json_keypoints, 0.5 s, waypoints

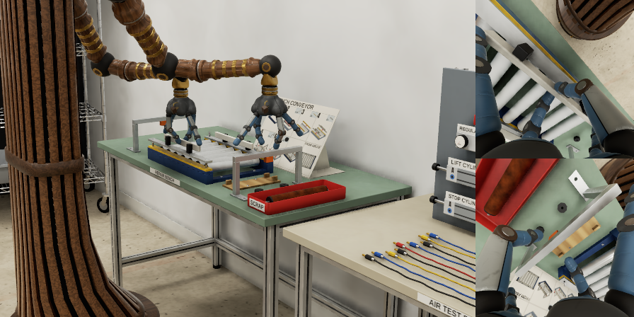R 604 -395 983, 0 0 -100, 0 100 0, 67, tips 0 -43 179, 146 0 158, 0 43 179, -146 0 157. L 479 38 928, 0 0 -100, -100 0 0, 5, tips 0 13 178, 141 -1 162, 0 -12 179, -140 -1 162. Base. Camera -933 -2466 1568, 54 80 -24, 83 -56 0
{"right": {"points": [604.6, -394.7, 1103.0, 604.2, -438.0, 982.9, 604.3, -351.1, 983.0], "thumb": [0.0, -43.2, 178.8], "index": [145.9, 0.1, 157.7], "middle": [0.0, 43.3, 178.7], "ring": [-145.9, 0.0, 157.3]}, "left": {"points": [478.9, 38.4, 1048.2, 466.3, 38.2, 928.2, 491.2, 38.1, 928.2], "thumb": [0.0, 12.7, 177.7], "index": [140.9, -0.9, 161.8], "middle": [0.2, -11.8, 178.6], "ring": [-140.0, -0.7, 162.3]}, "base": [0.0, 0.0, 0.000]}

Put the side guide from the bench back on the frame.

{"right": {"points": [604.3, -395.0, 1103.0, 603.9, -438.4, 983.0, 604.0, -351.0, 983.1], "thumb": [0.0, -43.5, 178.9], "index": [145.6, 0.1, 157.0], "middle": [0.0, 43.7, 178.8], "ring": [-146.6, 0.0, 157.8]}, "left": {"points": [496.2, 40.8, 1045.1, 473.2, 39.5, 926.9, 493.1, 39.4, 924.7], "thumb": [0.0, -18.9, 153.0], "index": [134.5, -0.2, 166.6], "middle": [-0.1, 28.3, 146.1], "ring": [-133.6, 0.2, 167.2]}, "base": [-0.1, 0.0, 0.000]}
